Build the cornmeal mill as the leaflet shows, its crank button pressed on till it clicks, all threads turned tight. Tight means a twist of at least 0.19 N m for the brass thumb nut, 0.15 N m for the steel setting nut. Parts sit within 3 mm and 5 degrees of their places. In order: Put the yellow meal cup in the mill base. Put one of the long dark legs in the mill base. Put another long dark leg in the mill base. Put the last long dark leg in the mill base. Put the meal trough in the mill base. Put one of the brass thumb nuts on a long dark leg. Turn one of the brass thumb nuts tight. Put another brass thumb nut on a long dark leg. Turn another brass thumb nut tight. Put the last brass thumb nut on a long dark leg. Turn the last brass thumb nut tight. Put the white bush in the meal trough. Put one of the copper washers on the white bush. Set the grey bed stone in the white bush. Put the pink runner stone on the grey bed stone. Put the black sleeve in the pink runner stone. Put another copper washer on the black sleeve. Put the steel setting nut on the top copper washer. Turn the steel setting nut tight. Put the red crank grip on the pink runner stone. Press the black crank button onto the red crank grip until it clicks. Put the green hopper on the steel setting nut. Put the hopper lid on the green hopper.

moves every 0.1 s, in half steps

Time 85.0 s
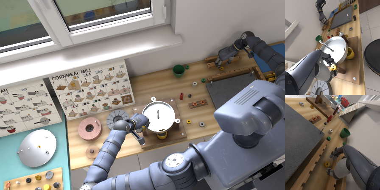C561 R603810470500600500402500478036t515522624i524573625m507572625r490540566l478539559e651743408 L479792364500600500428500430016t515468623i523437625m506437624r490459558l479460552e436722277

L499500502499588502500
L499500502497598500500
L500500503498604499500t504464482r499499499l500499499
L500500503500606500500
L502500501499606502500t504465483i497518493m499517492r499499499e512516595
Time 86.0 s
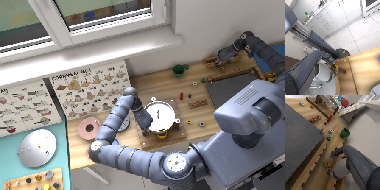C561 R603811470500600500402500478036t515522624i524573625m507572625r490540566l478539559e651743408 L479792365501600501457500590015t515468623i525438625m505438624r490457556l478458551e441728320

L503500500500578503500t503469487i497516494m500514494e512456555
L500500500499550502500t501484495i499508497m500507497e509466539
L500500500499522502500t499500500i501500500m499500500
Lt500501500i500499500m500499500
Lt500502500i500497500m500497500
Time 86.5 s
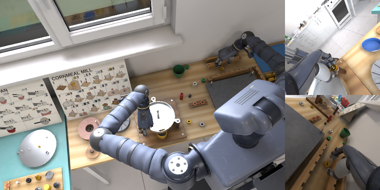C561 R603811470500600500402500478036t515522624i524573625m507572625r490540566l478539559e651743408 L479792365501600500496500600019t515470624i525436625m505436625r490457556l478458551e443721328

Lt500503500i500496500m500496500
Lt499508500i499493500m500492500r500501502l500501502
Li499495500m500495500r500503504l500501503
Lr500502506l501502505
Lt500501500r500500504l501501503
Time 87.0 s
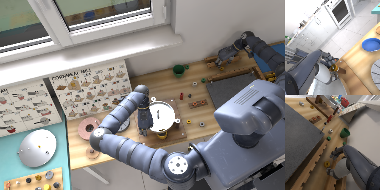C561 R603811470500600500402500478036t515522624i524573625m507572625r490540566l478539559e651743408 L479792365500600500496500600034t514478624i524429625m505429625r490460560l478459554e443721328

Lm501500500r500500503l501502503
Lm501500501r500500502l501501503
Lr500500502
Lr500500502l500500502
Lr500500502
Ll500500501
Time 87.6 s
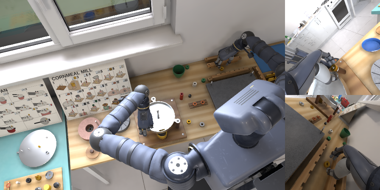C561 R603811470500600500402500478036t515522624i524573625m507572625r490540566l478539559e651743408 L479792365500600500496500600034t515478624i524429625m506429625r490459565l478461559e443721328

L500500500500484500500
L500500500500458500500
L498500499500430500500
L498500499500408500500
L497500498500398500500e477500434
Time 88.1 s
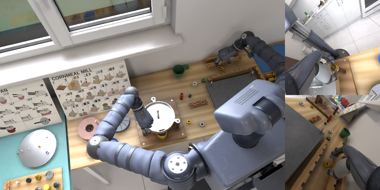C561 R603811470500600500402500478036t515522624i524573625m507572625r490540566l478539559e651743408 L479792365500600500441500581034t515478624i524429625m506429625r490459566l479461559e440723320

L500500497500394500500
L500500497500394500500
L500500497501394498500e481490407
L500500497503394500500
L501500498503394500500
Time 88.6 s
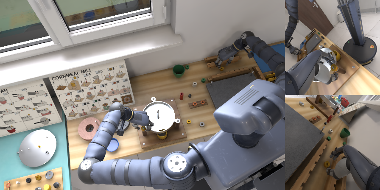C561 R603811470500600500402500478036t515522624i524573625m507572625r490540566l478539559e651743408 L478792365500600499400499494034t515478624i524429625m506429625r490459566l479461559e435721298

L501498498503398500500
L501498498502406501500
L501500498500414500500
L501500498501424498500
L501500498503432500500
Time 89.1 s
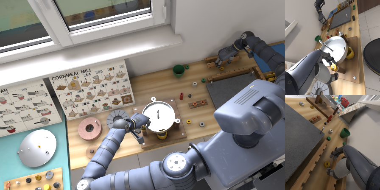C561 R603811470500600500402500478036t515522624i524573625m507572625r490540566l478539559e651743408 L478792365500600499437499423034t515478624i524429625m506429625r490459566l479461559e435717279

L504500498502436501500
L504498498500436500500e506512478
L503498500501434498500e510526480
L502500501500432500500e508536486
L500500503500422500500e512552501
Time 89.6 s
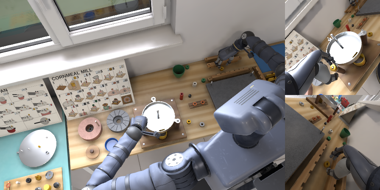C561 R603811470500600500402500478036t515522624i524573625m507572625r490540566l478539559e651743408 L479792364500600499494499400034t515478624i524429625m506429625r490459566l479461559e437721273

L499500502502408501500m500501500
L499500502502410501500t500492501i500508501m500510500
L500498503502424501500t501496500i499501500m500502499
L502500501499450502500t502482496i499509498m499509497r500500498l500500498
Lt500495500i500507500m500505500r500500501l501500500
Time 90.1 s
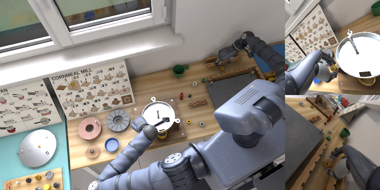C561 R603811470500600500402500478036t515522624i524573625m507572625r490540566l478539559e651743408 L479792365501600501555500417019t515469623i523436625m506436624r490459565l478461559e441737281

L498502499499500502500t500504501i500503501m500500501l500500501
L498500499499506502500t501492498i499502499m500503499r500500501l500500501
L500502500497522500500t503474490i498509496m499510495r500500497l500500498
L500502500500544500500t504466485i498515493m499515492
L498500499500564500500t502474490i498512496m500511495r500500497l501499497
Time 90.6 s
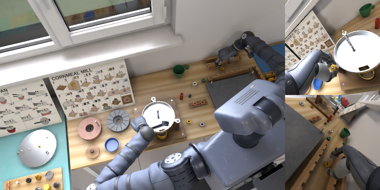C561 R603811470500600500402500478036t515522624i524573625m507572625r490540566l478539559e651743408 L479792364500600500534500406016t516468623i524437625m505437624r490459563l479461558e440733278

L498500499500580500500t502471487i498514495m500513494r500500497l501499497
L498500499500584500500t503467484i498517494m500516493
L500500500501578498500t503465482i498518493m500517492r500500497l500500498
L499500502500570497500l500500498
L499500502501566498500r500499497l500499498
